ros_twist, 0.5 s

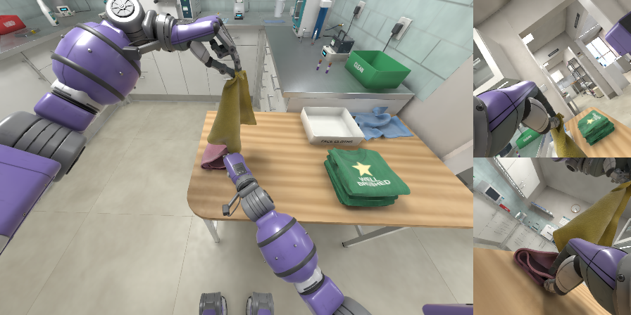R 505 34 830, 60 24 -77, 71 28 64, 5, tips 15 32 124, 15 61 125, 6 43 74, -10 40 66. L 545 7 1152, -6 -67 -74, 6 73 -68, 0, tips 18 -41 123, 16 -57 125, 6 -45 63, -11 -43 56. Base. Head 0 52. Camera 161 0 1310, 62 0 -78, 0 -100 0

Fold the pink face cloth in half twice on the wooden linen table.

right_twist: {linear: {x: 0.000, y: 0.000, z: 0.000}, angular: {x: 0.00, y: 0.00, z: 0.00}}
right_gripper: {position: 0.005}
right_thumb: {thumb_x: 0.000, thumb_y: 0.000, thumb_z: 0.000}
right_index: {index_x: 0.000, index_y: 0.000, index_z: 0.000}
right_middle: {middle_x: 0.000, middle_y: 0.000, middle_z: 0.000}
right_ring: {ring_x: 0.000, ring_y: 0.000, ring_z: 0.000}
left_twist: {linear: {x: 0.000, y: 0.000, z: 0.000}, angular: {x: 0.00, y: 0.00, z: 0.00}}
left_gripper: {position: 0.000}
left_thumb: {thumb_x: 0.000, thumb_y: 0.000, thumb_z: 0.000}
left_index: {index_x: 0.000, index_y: 0.000, index_z: 0.000}
left_middle: {middle_x: 0.000, middle_y: 0.000, middle_z: 0.000}
left_ring: {ring_x: 0.000, ring_y: 0.000, ring_z: 0.000}
cmd_vel: {linear: {x: 0.000, y: 0.000}, angular: {z: 0.000}}
head: {pan: 0.00, tilt: 0.00}
